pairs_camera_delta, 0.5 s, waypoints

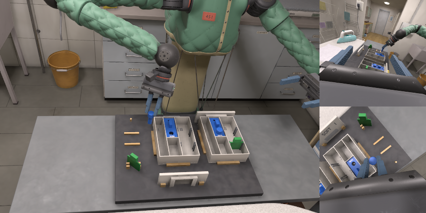R -30 17 1002, -26 93 24, -93 -31 17, 22. L 453 -46 913, -95 18 -24, -30 -68 67, 110. Camera 825, 11 -73 -67

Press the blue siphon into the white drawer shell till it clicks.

R: position x=+63 y=+23 z=-15 rotation rx=+1.7 ry=-14.6 rz=-13.9 grip=-22 | L: position x=+0 y=+0 z=+0 rotation rx=-0.1 ry=-0.1 rz=+0.0
